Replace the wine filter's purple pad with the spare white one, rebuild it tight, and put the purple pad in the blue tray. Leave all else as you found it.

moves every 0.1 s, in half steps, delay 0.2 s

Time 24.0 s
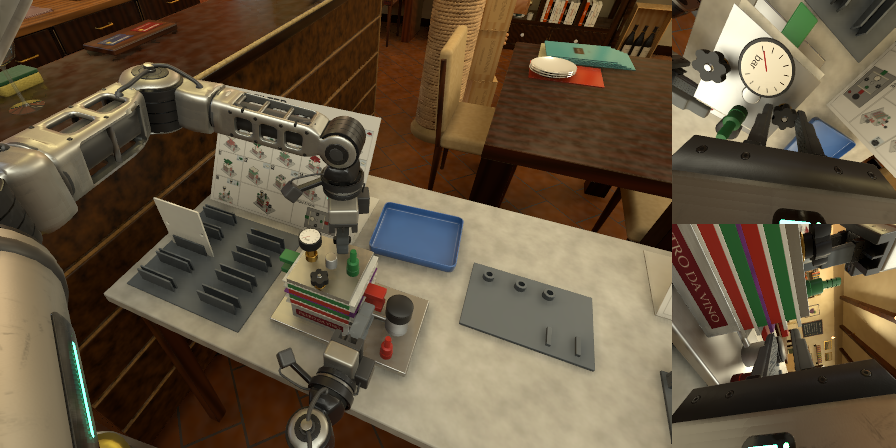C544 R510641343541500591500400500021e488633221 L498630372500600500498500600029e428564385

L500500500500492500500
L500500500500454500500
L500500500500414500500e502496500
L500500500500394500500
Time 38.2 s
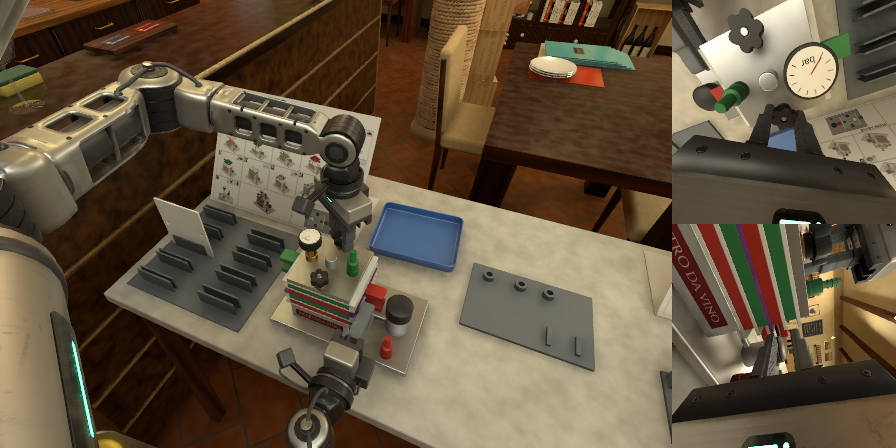C544 R510641343541500591500400500021e488633221 L498629372500600500443500582029e428563385

L500498500500396500500
L500498500500396500500
L500498500500394500500
L500498500500394500500e502496500
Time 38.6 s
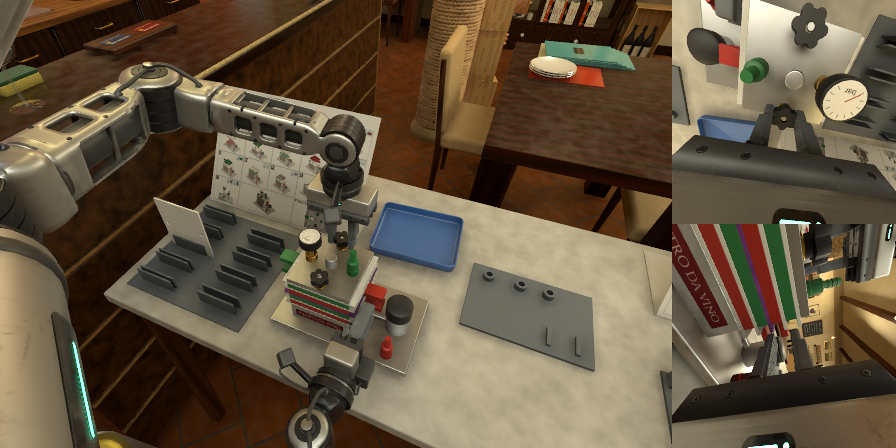C544 R510641343541500591500400500021e488633221 L498629372500600500402500521029e428564385

L500496500500394500500
L500496500500394500500
L500496500500396500500
L500496500500396500500e502496500
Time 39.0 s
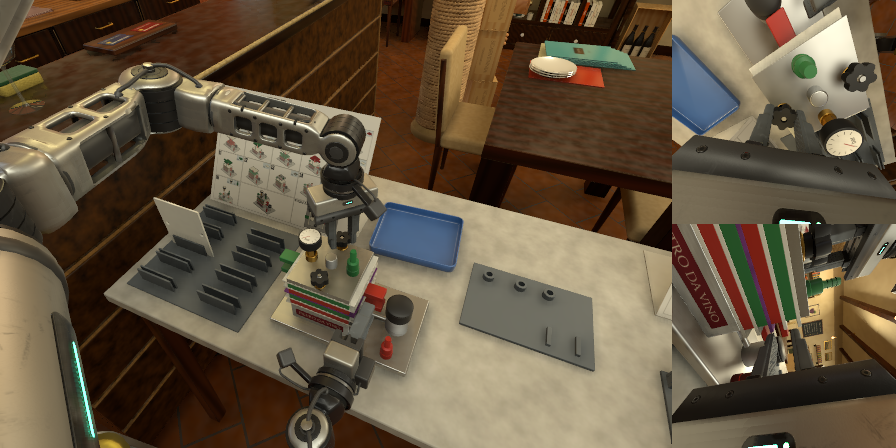C544 R510641343541500591500400500021e488633221 L498629372500600500417500445029e428564385

L500496500500394500500
L500496500500394500500
L500494500500396500500
L500494500500396500500
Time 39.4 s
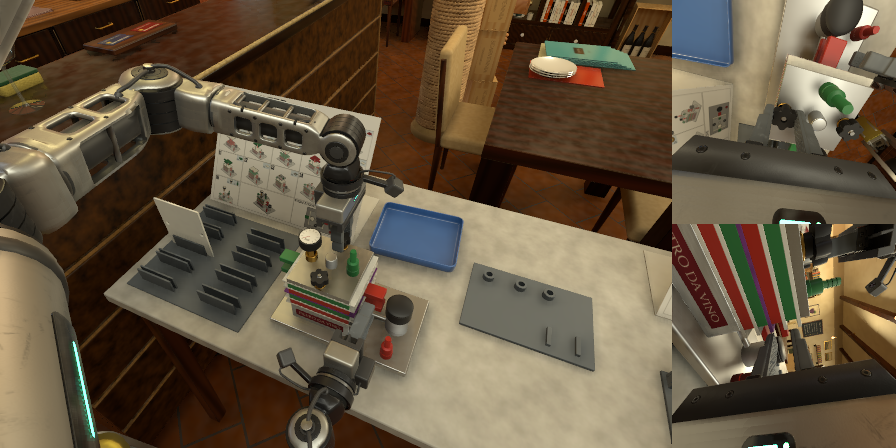C544 R510641343541500591500400500021e488633221 L498629372500600500481500402029e428564385

L500494500500394500500e502496500
L500494500500394500500
L500494500500394500500
L500494500500394500500
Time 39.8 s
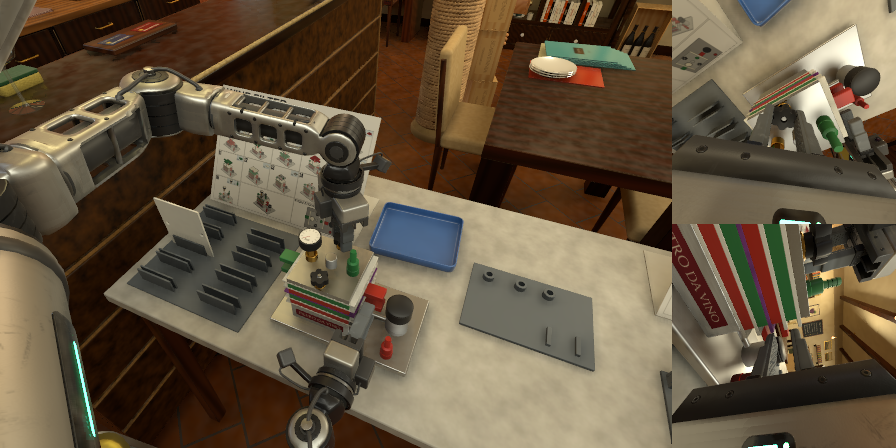C544 R510641343541500591500400500021e488633221 L498629372500600500556500417029e428565385

L500492500500396500500e502496500
L500492500500396500500e504492500
L500494498500402500500
L500502498500438500500
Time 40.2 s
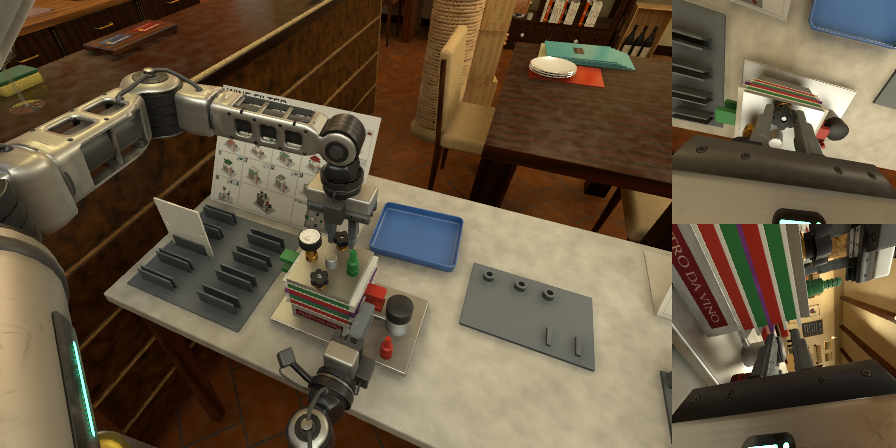C544 R510641343541500591500400500021e488633221 L498628372500600500598500482029e428564385

L500502500500478500500
hold
hold
L498476500
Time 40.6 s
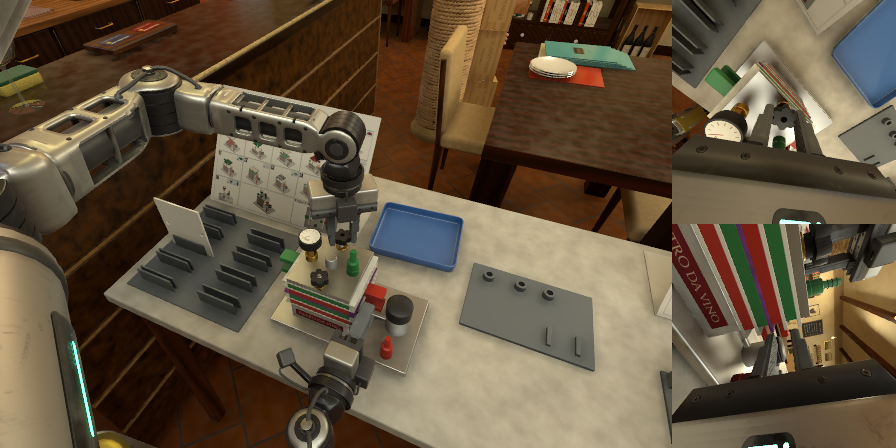C544 R510641343541500591500400500021e488633221 L498628372500600500598500519029e427565385

L498452500500504500500
L492442498500516500500
L480446493498532500500
L465454481496550500500
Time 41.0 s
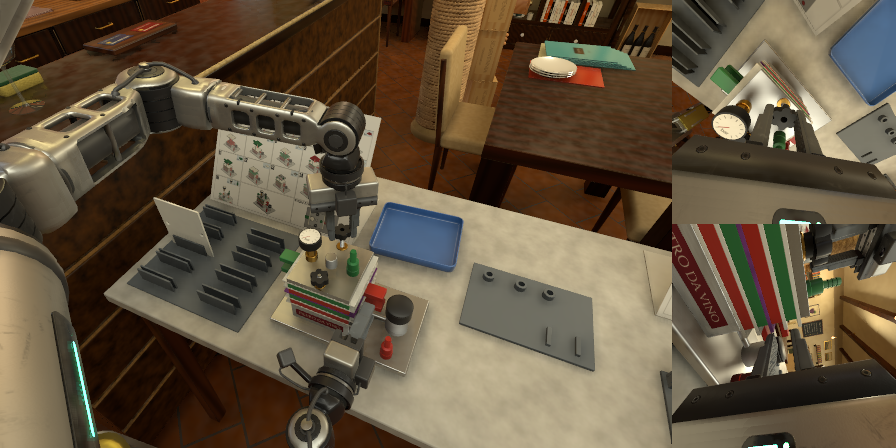C544 R510641343541500591500400500021e488633221 L498621372500600500599500516029e426562385

L453464466496564500500
L442480452496578500500e454488506
L432498446496586500500
L432522446496588500500
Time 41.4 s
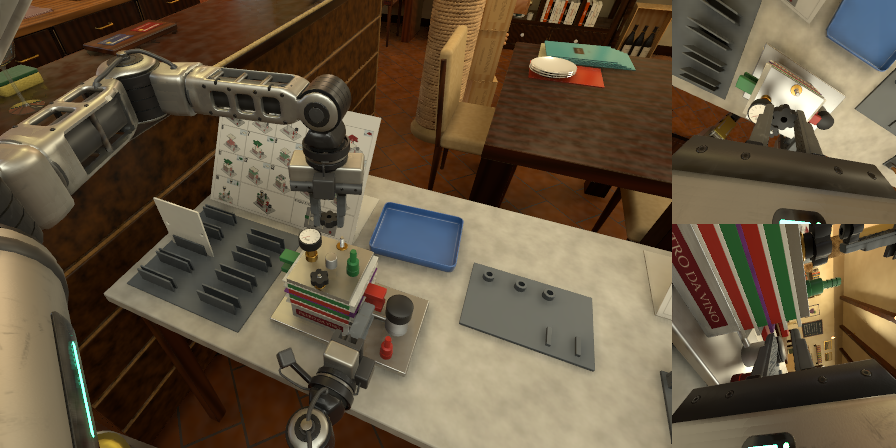C544 R510641343541500591500400500021e488633221 L490612366501600498597499475029e418559386

L436544450496586500500
L438568454498588500500
L438584458500590498500
L443594460500590498500e472528497
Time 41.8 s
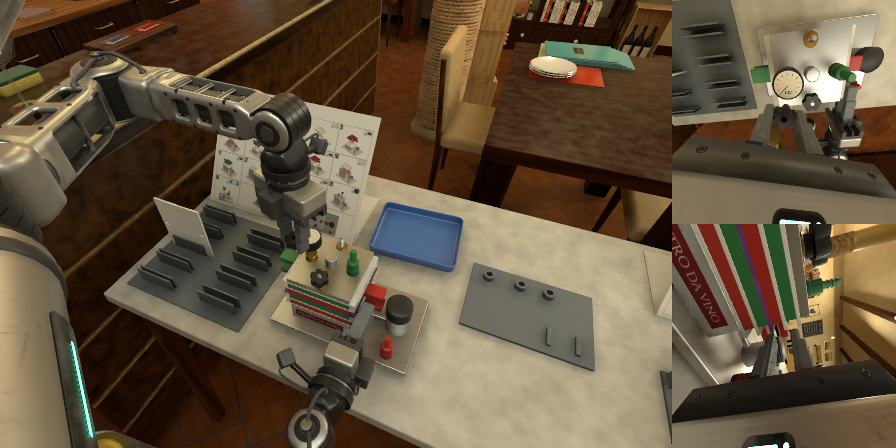C544 R510641343541500591500400500021e488633221 L475618355499600496561497421029e409563387

L449598464502586498500e484526497
L457602468502580498500
L463602471502572498500
L473590477502558496500
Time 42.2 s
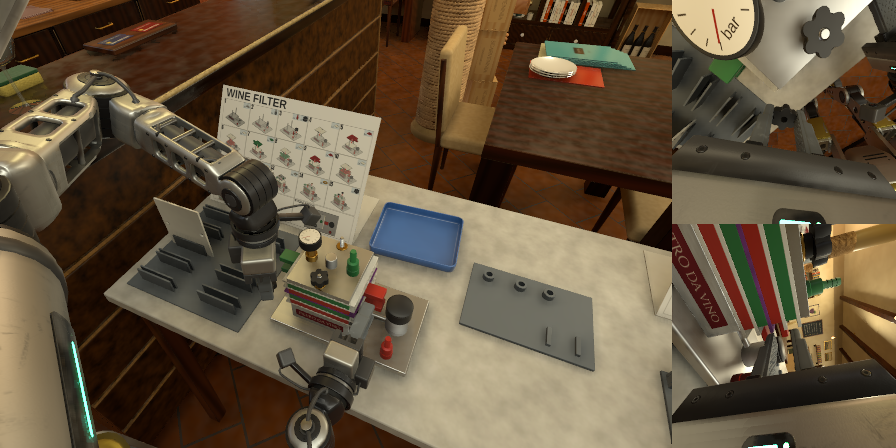C544 R510641343541500591500400500021e488633221 L463639347498600498500498400029e405570386

L481574485502542496500
L490556492502524498500
L496542498502510500500
L500534500
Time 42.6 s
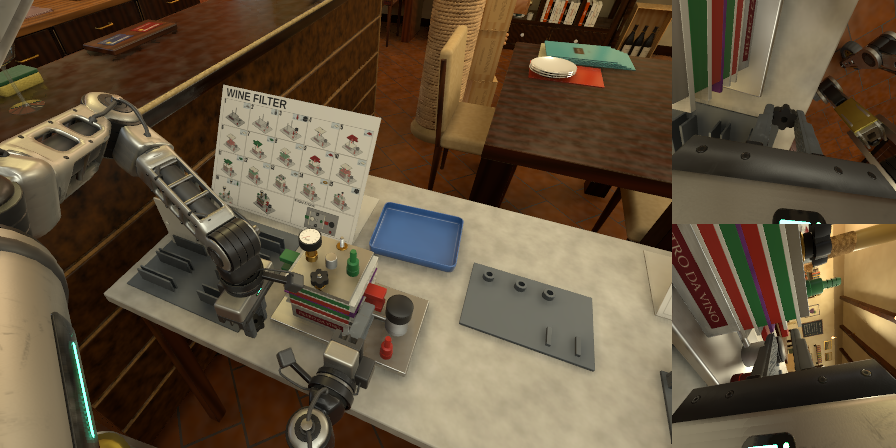C544 R510641343541500591500400500021e488633221 L457658343500600500461500408029e406577385

L500530500
L500518500
L500506500
hold
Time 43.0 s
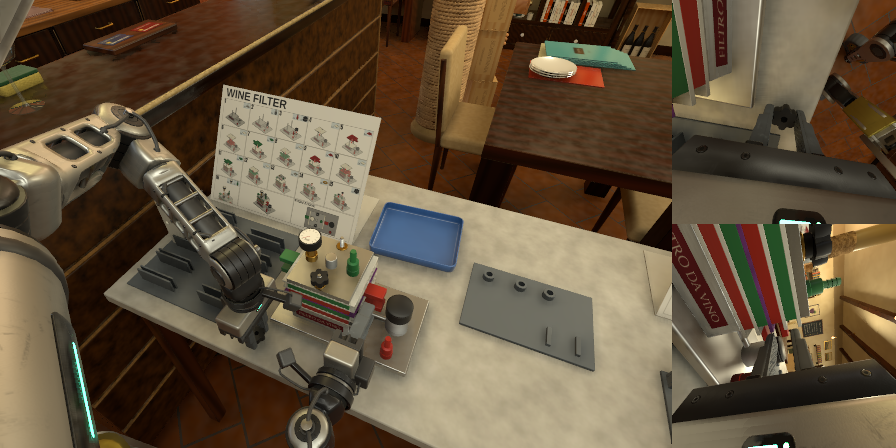C544 R510641343541500591500400500021e488633221 L457665343500600500459500409029e407580384

hold
L500502500500500500513
hold
hold
hold
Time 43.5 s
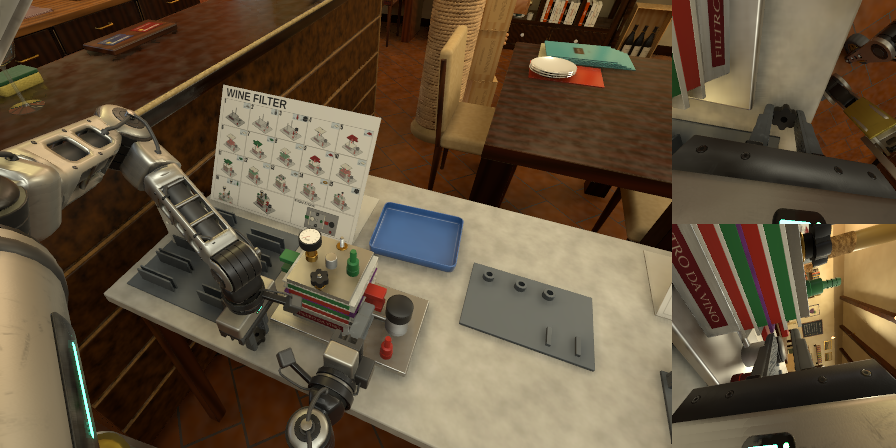C544 R510641343541500591500400500021e488633221 L457666343500600500459500409042e407580384

L500482500
L500454500
L506424498500514500500e494462508
L516404495498538500500e500448512
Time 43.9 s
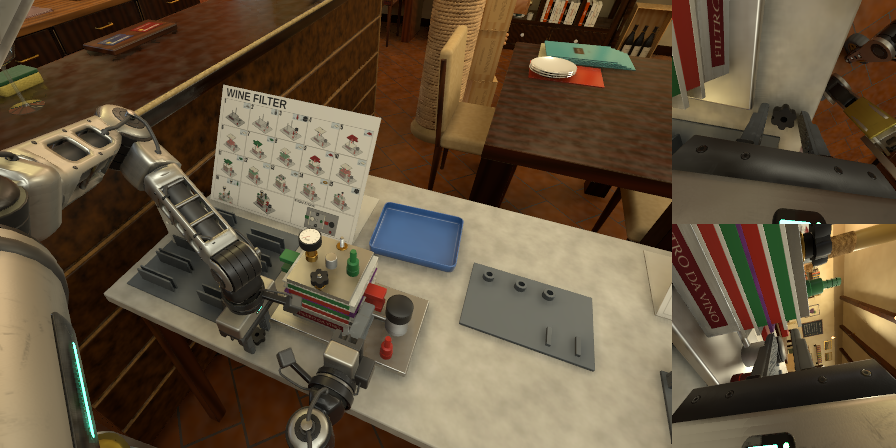C544 R510641343541500591500400500021e488633221 L457663343500600500459500409042e406578384

L528396497498564502500
L540398501498588502500
L548406504496600502500
L552414510498602502500
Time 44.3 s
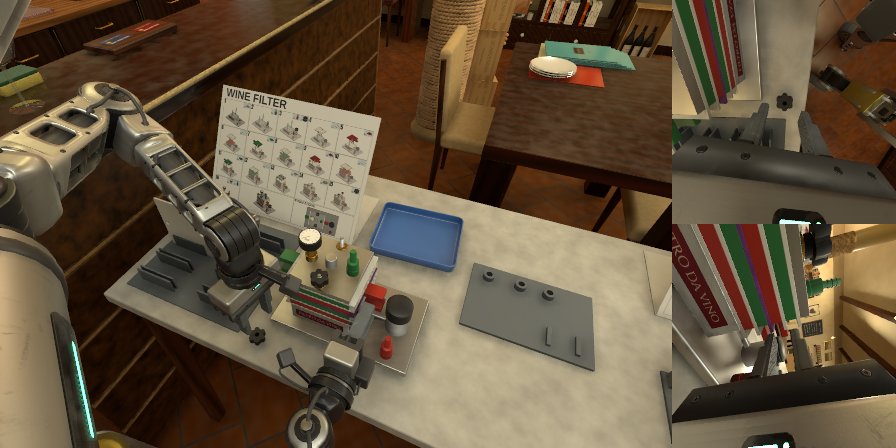C544 R510641343541500591500400500021e488633221 L462642342499600500430499429042e409567386

L555422514500600502500
L557428516500600500500
L555434518500598498500e538464495
L553442518500596498500e534470495
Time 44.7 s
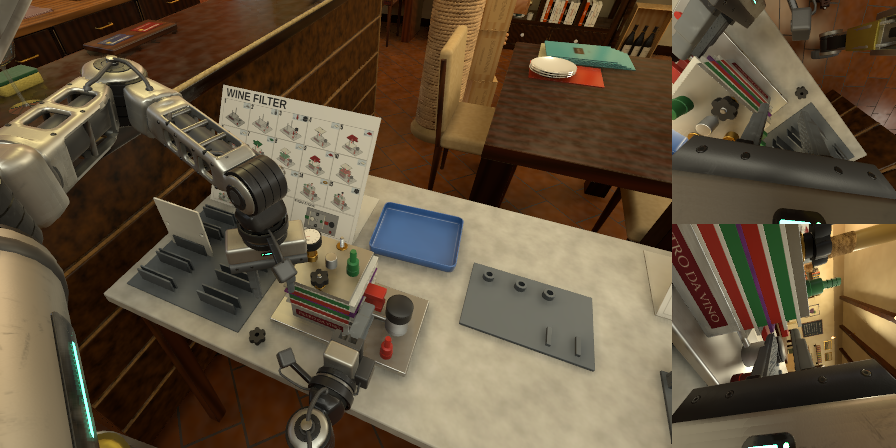C544 R510641343541500591500400500021e488633221 L473624344498600500400498497042e417559386

L547460518500590498500e528480495
L541480517500578498500
L530504513500560498500
L522528509500542498500
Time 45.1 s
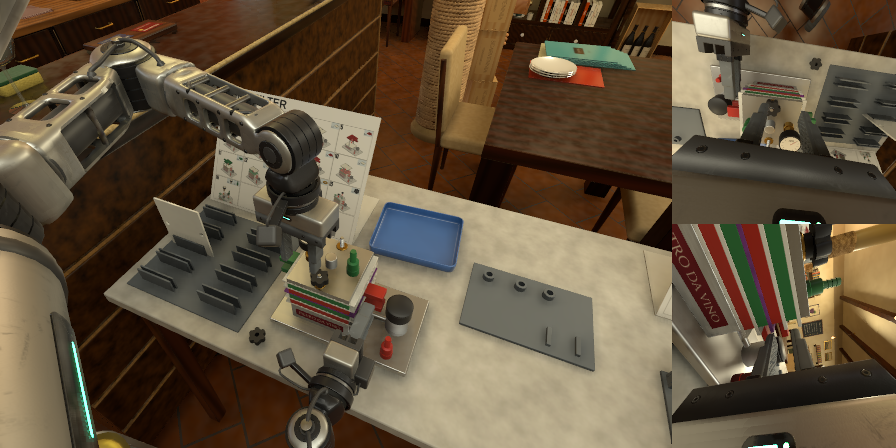C544 R510641343541500591500400500021e488633221 L484613348499600500421499561042e424554385

L512532508500526498500
hold
L500504500500502500500
hold
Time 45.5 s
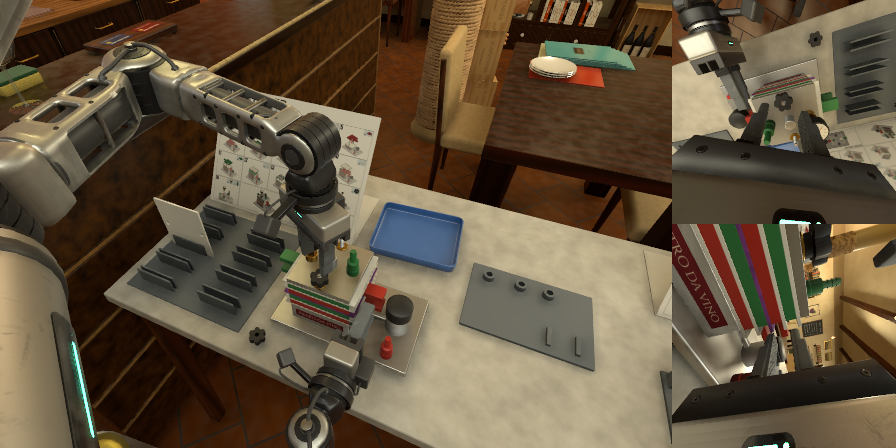C544 R510641343541500591500400500021e488633221 L488617350500600500441500581042e425557385

hold
L502526500
L502552500
L502560500
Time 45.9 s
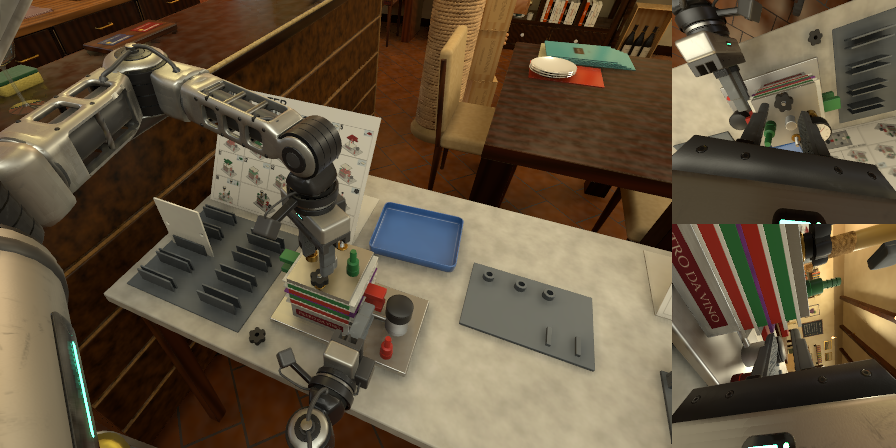C544 R510641343541500591500400500021e488633221 L488620350500600500441500581042e426558385

L500552500
L500532500
hold
hold
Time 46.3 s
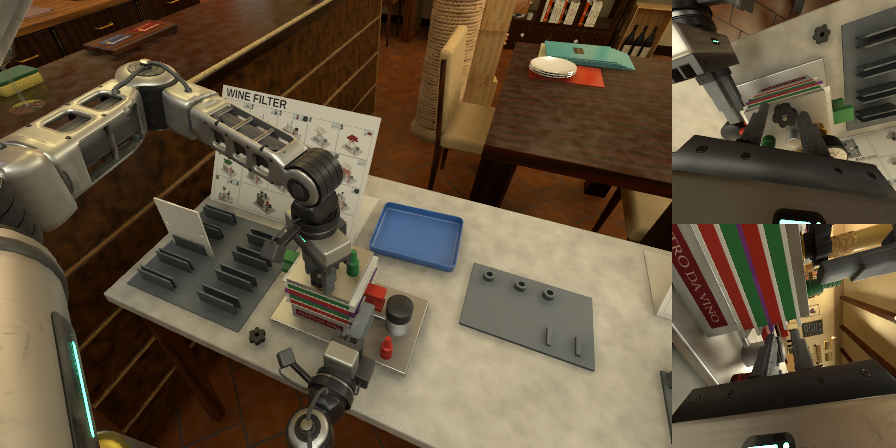C544 R510641343541500591500400500021e488633221 L488630350500600500441500581042e427563385

L500498500500500500460
L500500500500500500460
L500500500500500500460
hold
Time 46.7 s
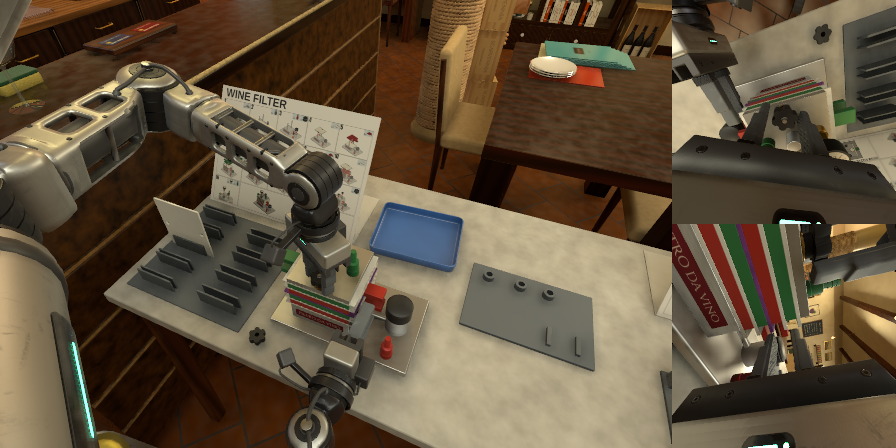C544 R510641343541500591500400500021e488633221 L488630350499600500441499581030e427563385

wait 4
L500500500498456498500e498496500
L500500500500410498500
L500500500500394500500
L500500500500394500500
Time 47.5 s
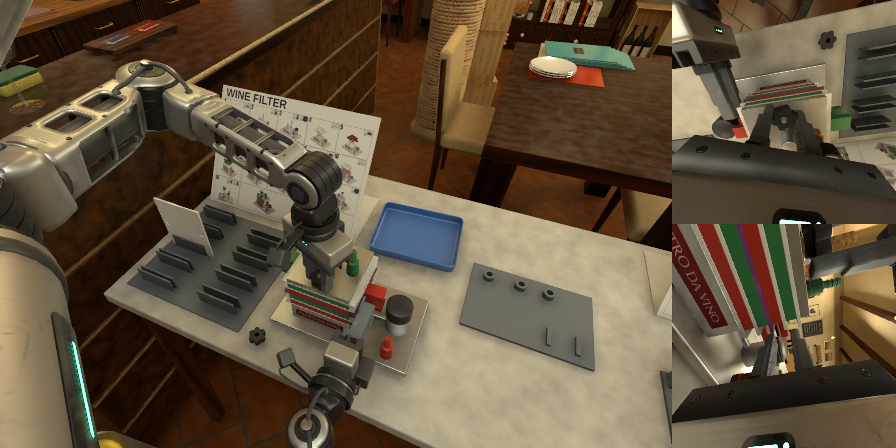C544 R510641343541500591500400500021e488633221 L488630350500600500418500558029e427563385

L500500500500392500500e500500500
L500500500500392500500
L500500500500392500500
L500500500500392500500
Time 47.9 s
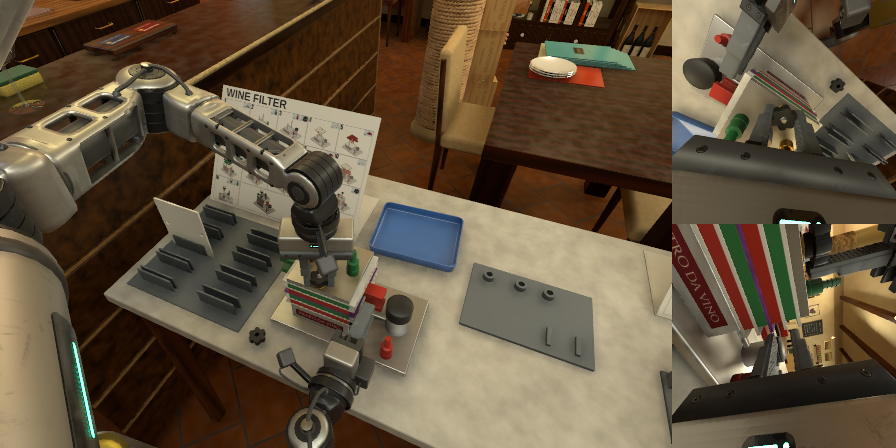C544 R510641343541500591500400500021e488633221 L488630350500600500402500482029e426563385

L500500500500392500500
L500500500500394500500e500498500
L500500500500394500500
L500500500500392500500
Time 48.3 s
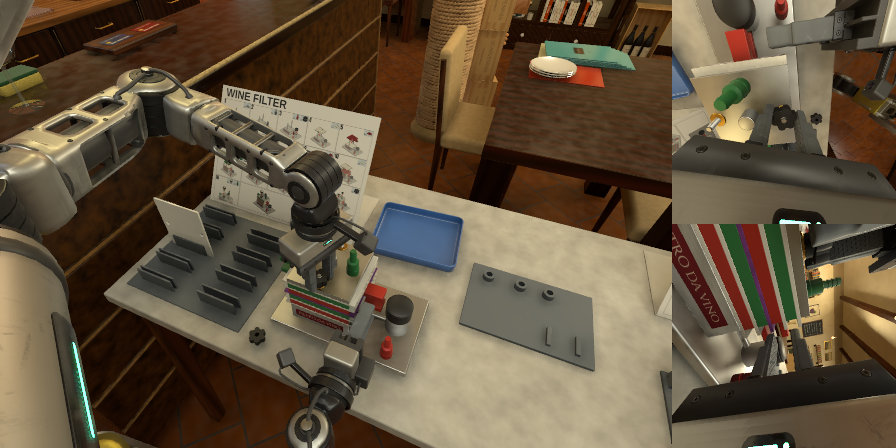C544 R510641343541500591500400500021e488633221 L488630350500600500445500416029e426565385

L500500500500392500500
L500500500500394500500
L500500500500394500500e500500500
L500500500500392500500
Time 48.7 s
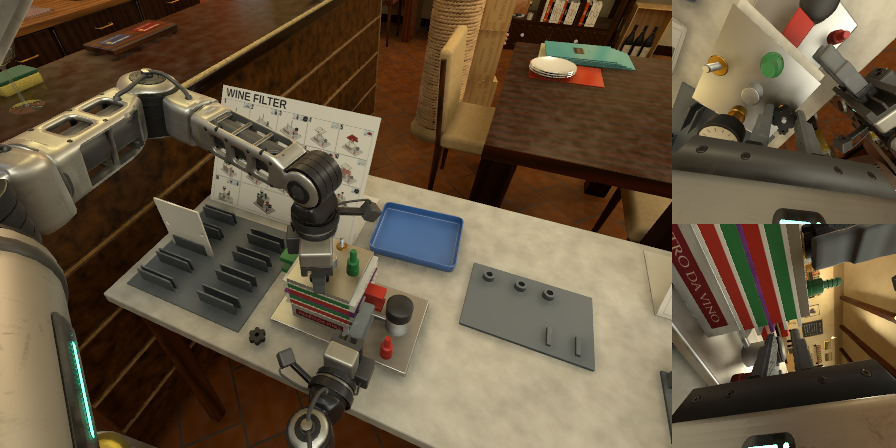C544 R510641343541500591500400500021e488633221 L488630350500600500522500403029e426566385

L500500498500392500500
L500500498500394502500
L500500498500394502500
L500500498500392500500e500500500
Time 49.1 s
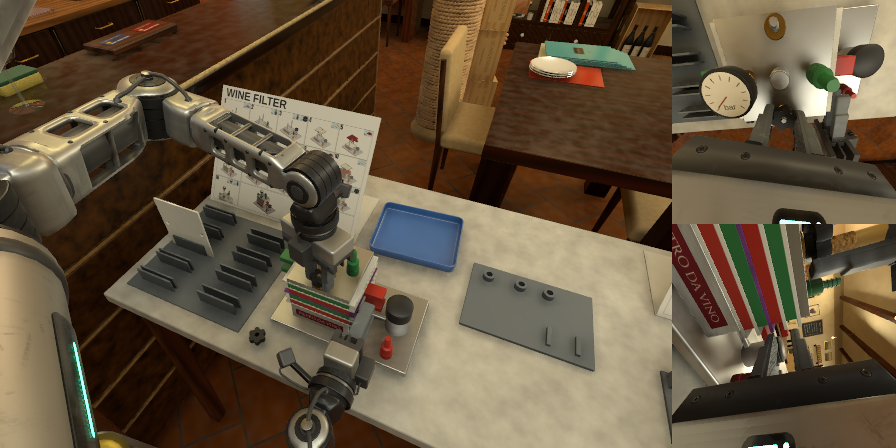C544 R510641343541500591500400500021e488634221 L488630350500600500586500449029e425567385

L500500498500392500500
L500500498500394502500
L500500498500394502500
L500500498500400500500
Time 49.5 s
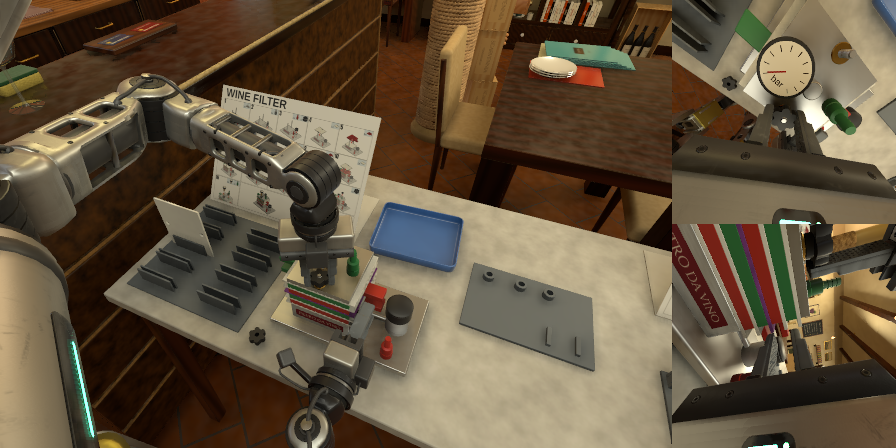C544 R510641343541500591500400500021e488633221 L488630350500600500596500526029e425568385

L500500498500438500500
L500500498500478500500
hold
hold
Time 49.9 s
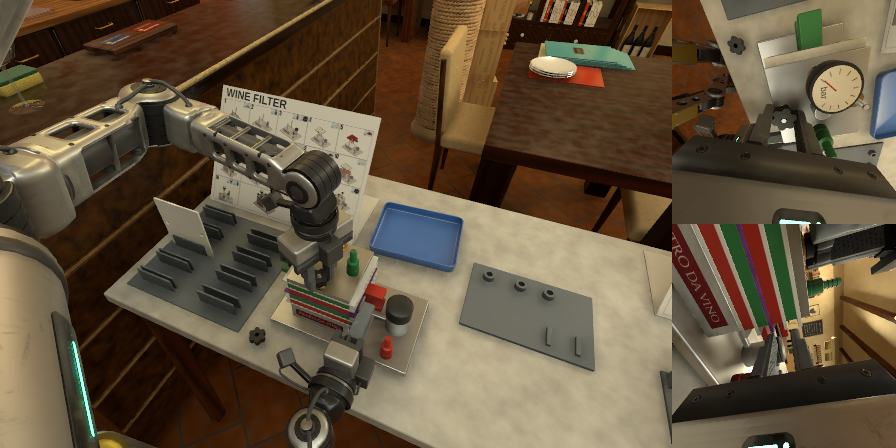C544 R510641343541500591500400500021e488633221 L488630350500600500573500568029e425570385

L500500498500500500511
hold
hold
hold
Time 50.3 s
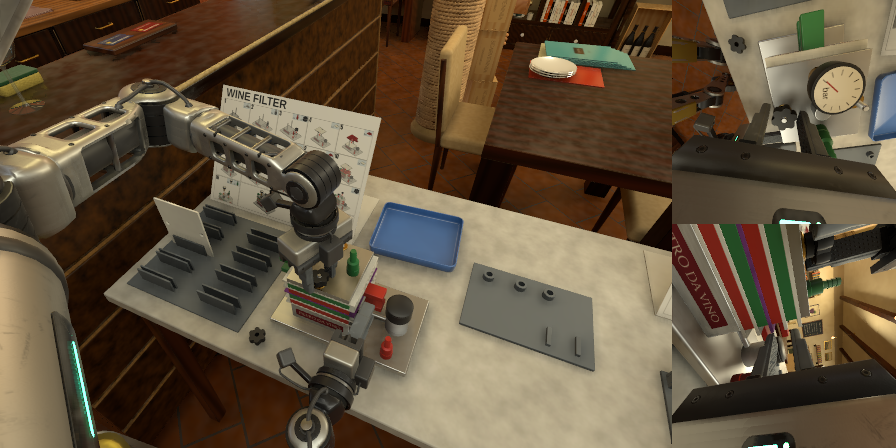C544 R510641343541500591500400500021e488633221 L488630350500600500573500568040e425570385

L500500502500508500500
L500500502500546500500e504490500
L500500500500588500500
L500498500500606500500
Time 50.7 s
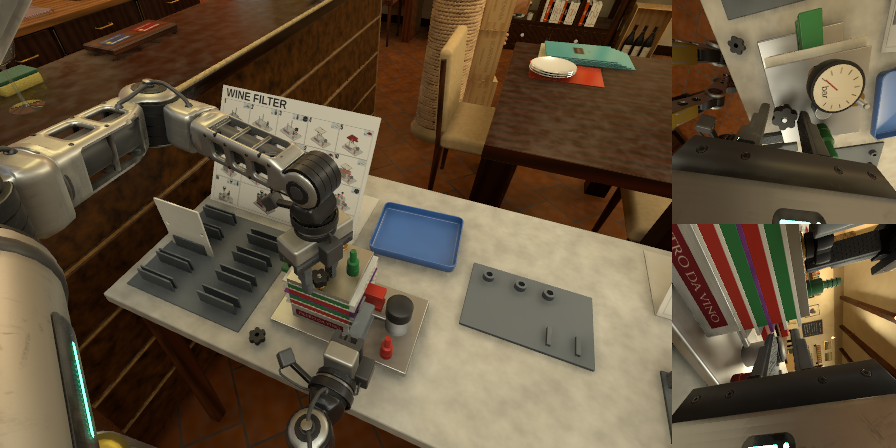C544 R510641343541500591500400500021e488633221 L488630350500600500582500557040e425569385

L500500500500608500500
L500500500500608500500e504488500
L500500500500610500500
L502500500500610500500
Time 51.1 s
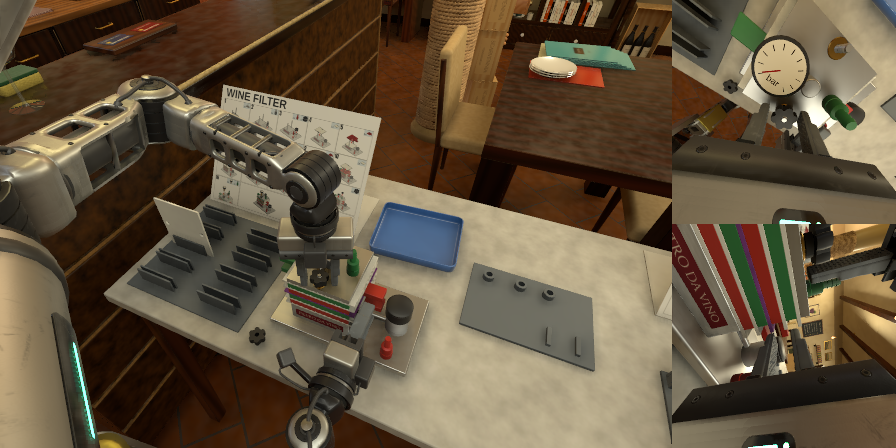C544 R510641343541500591500400500021e488634221 L488630350500600500598500480040e425567385

L500502500500610502500
L500500500500610500500
L500498500500608500500e498490502
L500500500500608500500
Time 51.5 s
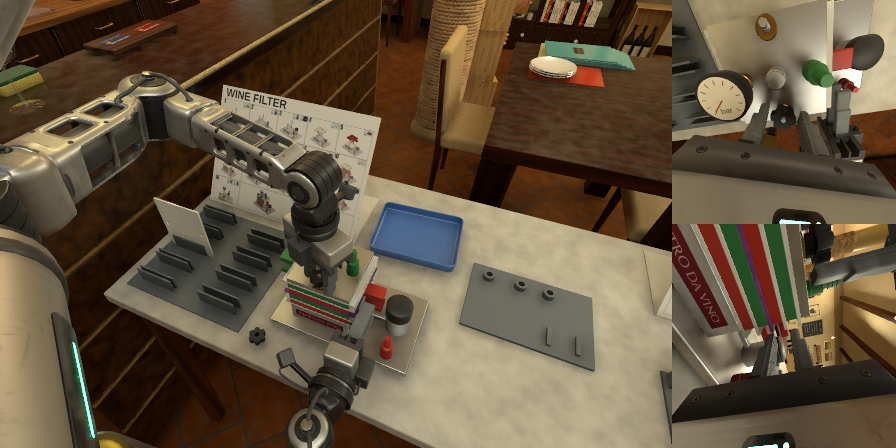C544 R510641343541500591500400500021e488634221 L488630350500600500551500414040e426567385

L500500500500610500500
L500500500500610500500
L500500500500608500500e504488500
L500500500500608500500
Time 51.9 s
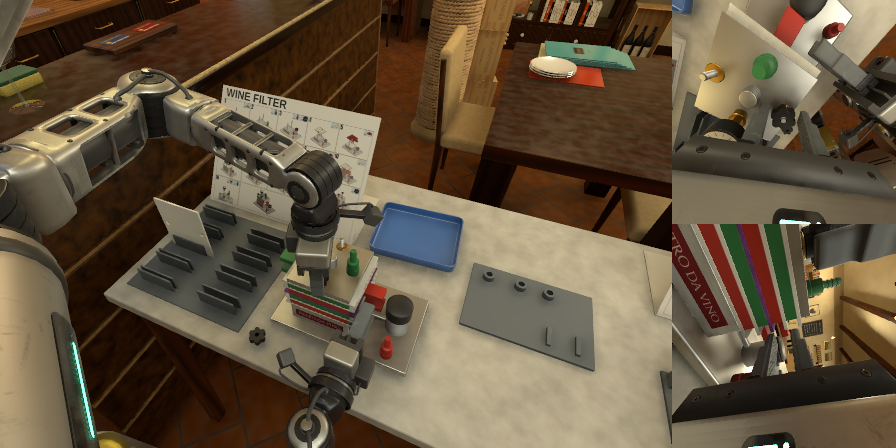C544 R510641343541500591500400500021e488633221 L488630350500600500472500404040e426566385

L500500500500610500500
L500500500500610500500
L500500500500608500500
L500500500500608500500e502492500
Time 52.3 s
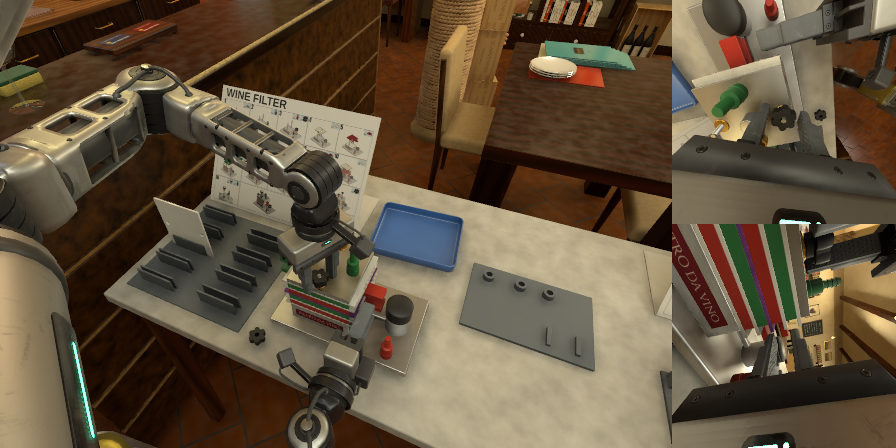C544 R510641343541500591500400500021e488633221 L488630350500600500411500455040e426564385

L500500500500610500500
L500500500500610500500
L500500500500610500500
L500500500500610500500e502494500
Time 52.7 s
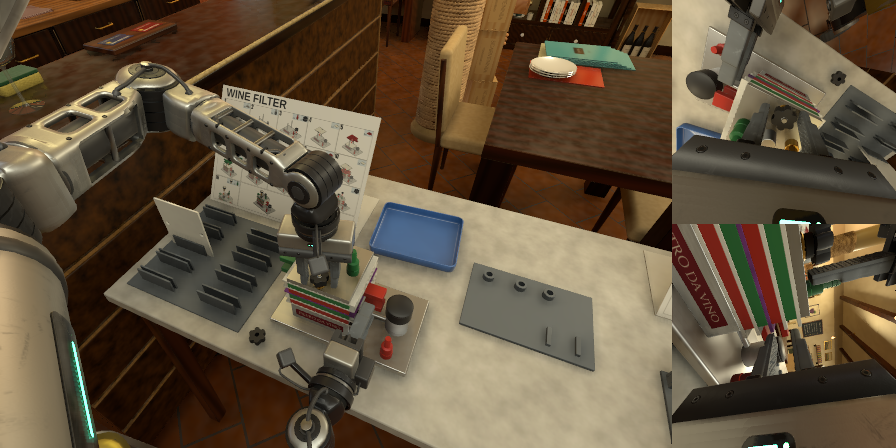C544 R510641343541500591500400500021e488633221 L488630350500600500406500535040e427563385

L500500500500608500500
L500498500498608500500
L500500500498610500500e500494500
L500500502500610500500
